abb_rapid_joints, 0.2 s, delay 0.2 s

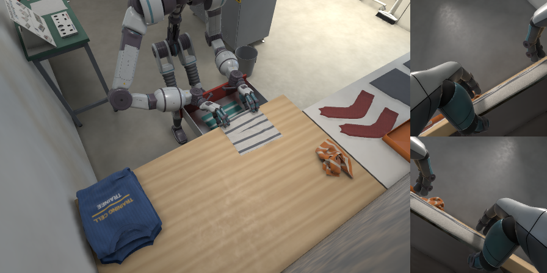R joints 56 40 -93 114 -61 -76 105, 590 -29 798, 80 10 -59, 58 8 81, 56, tips 21 20 153, 30 96 155, 6 96 154. L joints -1 13 -9 117 -71 -8 80, 586 172 801, 81 -8 -58, -58 5 -81, 56, tips 21 -20 153, 30 -96 155, 6 -96 154. Torso joints 490. Base. Camera 1301 -560 1971, -49 28 -83, 50 87 0
T_ROB_R: MoveAbsJ [56.5,40.4,-92.9,114.2,-60.5,-76.3,105.3], vmax, fine, tool0;
T_ROB_R: g_MoveTo 56.0;
T_ROB_R: Set_thumb [21.2,19.6,152.9];
T_ROB_R: Set_index [29.9,95.8,154.6];
T_ROB_R: Set_middle [5.8,96.1,154.5];
T_ROB_L: MoveAbsJ [-0.8,13.1,-8.6,117.3,-71.3,-8.3,80.0], vmax, fine, tool0;
T_ROB_L: g_MoveTo 56.1;
T_ROB_L: Set_thumb [21.4,-19.6,153.1];
T_ROB_L: Set_index [29.6,-96.1,154.7];
T_ROB_L: Set_middle [5.9,-96.3,154.4];
Set_torso [489.7];
Set_base [0.0,0.0,0.0];

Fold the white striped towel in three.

T_ROB_R: MoveAbsJ [58.2,40.8,-92.6,115.7,-57.9,-76.0,103.6], vmax, fine, tool0;
T_ROB_R: Set_thumb [21.4,20.0,152.9];
T_ROB_R: Set_index [29.9,95.6,154.5];
T_ROB_R: Set_middle [5.9,96.0,154.4];
T_ROB_L: MoveAbsJ [1.6,19.5,-13.0,118.8,-63.7,-15.4,76.8], vmax, fine, tool0;
T_ROB_L: g_MoveTo 55.9;
T_ROB_L: Set_thumb [21.5,-19.5,153.1];
T_ROB_L: Set_index [29.6,-96.3,154.0];
Set_base [0.2,0.0,0.0];
